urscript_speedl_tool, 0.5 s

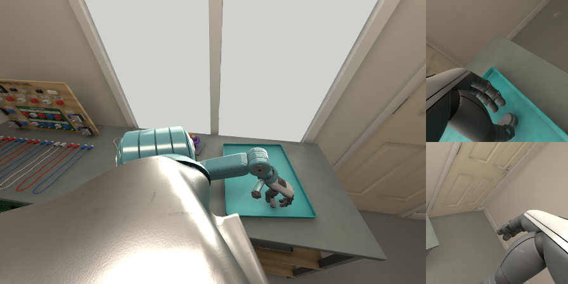R 408 72 -62, 0 100 0, 95 0 32, 96, tips 15 -12 123, 21 106 124, 4 106 125. L 241 535 258, 0 100 0, -99 0 16, 32, tips 15 -23 124, 24 -70 126, 6 -71 126. Base. Head 71 42. Camera 577, 0 66 75, 100 0 0

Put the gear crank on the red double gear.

speedl(in_tool([0.000, 0.000, 0.000, 0.00, 0.00, 0.00]), a=5) # right
rq_move(0) # right
set_thumb([0.000, 0.000, 0.000]) # right
set_index([0.000, 0.000, 0.000]) # right
set_middle([0.000, 0.000, 0.000]) # right
speedl(in_tool([0.000, 0.001, 0.036, 0.00, 0.00, 0.00]), a=5) # left
rq_move(169) # left
set_thumb([0.000, 0.000, 0.000]) # left
set_index([0.000, 0.000, 0.000]) # left
set_middle([0.000, 0.000, 0.000]) # left
set_base([0.000, 0.000, 0.000])
set_head([0.00, 0.00])
